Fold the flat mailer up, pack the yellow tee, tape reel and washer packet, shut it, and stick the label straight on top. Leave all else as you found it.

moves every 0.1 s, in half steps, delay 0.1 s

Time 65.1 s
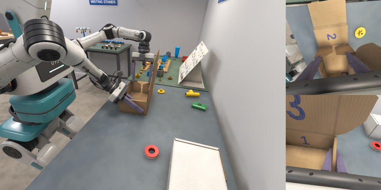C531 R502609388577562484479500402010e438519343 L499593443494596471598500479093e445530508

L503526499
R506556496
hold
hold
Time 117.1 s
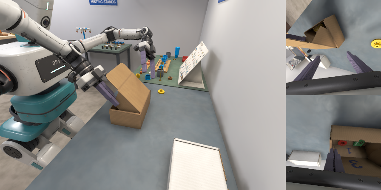C531 R474586372565575484529495596002e411492325 L511575420499567426553563557120e448536509

L496522409474538514500
L480532420482524508500
R500500500501500498516 L463540431492508504500
L467528461
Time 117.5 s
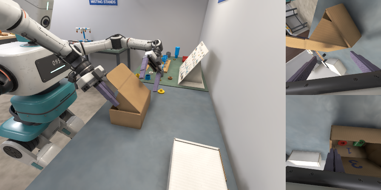C531 R474587372565575484529495596002e411492325 L506582402479556420557574536124e457545496

hold
R500500500
L502500501
hold
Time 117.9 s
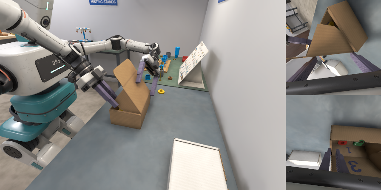C531 R474587372565574484529495596018e411492325 L505583400480556420557574537124e457545497

R498498499502500501500
R480478501521502507500
R462454505537504515500
R453438517519498519500
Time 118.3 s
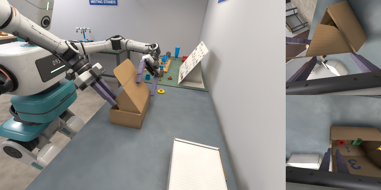C531 R470582372561579494531483593018e405494314 L505583400480556420556574537124e457546497

R451434536489492519500
R453434549477490517500
R456434550478490515500 L499500502
R468432554487494512500
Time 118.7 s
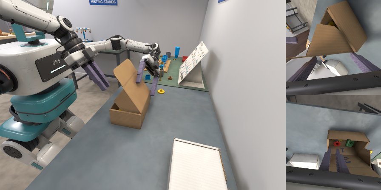C531 R460567381550586489526497596018e402489321 L505583400480556420556574537124e457546497

R485432560e512492545
R516436550496500492500e514496539
R547442534495500479500
R566442528492500469500
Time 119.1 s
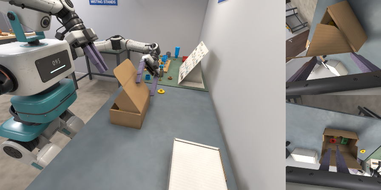C531 R462553392554583486525500597018e403486331 L505583400480556420556574537124e457546497

R570446525493500468500e512500536
R548466515495498479500e517508517
R518488504499498491500e508504503
hold
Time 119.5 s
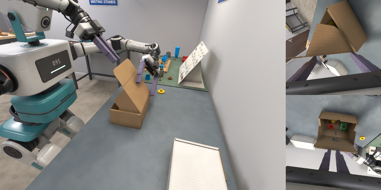C531 R472545395566573483525500597018e405487336 L505583400480556420556574537124e457546497

hold
hold
hold
R509508499 L501500503502500501500
R519516500500502500500 L503500503504498501500
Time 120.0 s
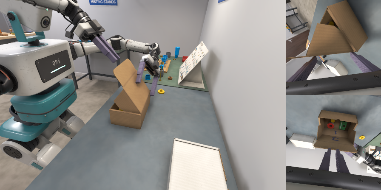C531 R472545396567572483525500597018e406487336 L505583400480556420556574537124e457545497

R522520499
R516518497
R503516499
R489518502
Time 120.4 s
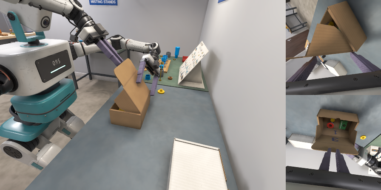C531 R476548395567572483526500597018e408488337 L505583401480557420556574539124e457545497

R483524505499500497500
R482530504498500495500
R482536504498500493500
R483542505498500493500
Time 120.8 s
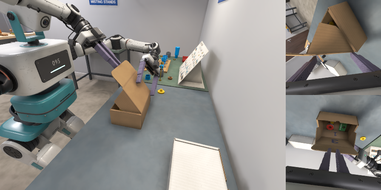C531 R472553396570570482525499597017e406487338 L505583401480557420556573539124e457545497

R488548504497500497500
R495552502
R502554501500500506500
R506554500503500510500
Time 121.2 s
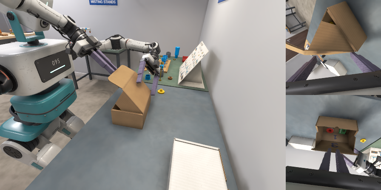C531 R468561397572567481526500597017e407487342 L506583401481557420557572539125e457545497

R508550501504500512500
R513546498503500514500
R518542496503500514500
R523538495503500514500
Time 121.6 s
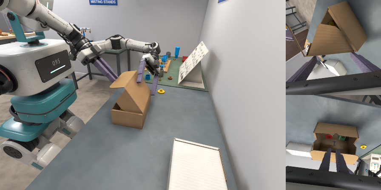C531 R469571397565574483525500597017e413491341 L506583401481557420556573539124e457545497

R528526493506500519500 L492504499500504500500
R529516491506500524500 L489506500501506496500
R526510492506500525500 L489508500502508494500
R521508495506500524500e521522484 L491508501503508492500
